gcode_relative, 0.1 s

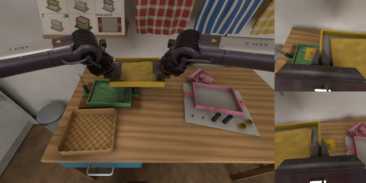R 625 -120 225, 74 0 -67, 0 -100 1, 8. L 625 124 224, 74 0 -67, 0 -100 0, 8. Base. Head 0 47. Camera 136 2 594, 68 0 -73, 0 -100 0

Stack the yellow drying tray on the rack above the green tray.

T1 G91 G1 X0.4 Y-0.2 Z-0.2 A0.0 B0.0 C0.0 S0.0
T2 G91 G1 X0.3 Y-0.2 Z-0.2 A0.0 B0.0 C0.0 S0.1
M100 (base) -4.1 25.1 0.0
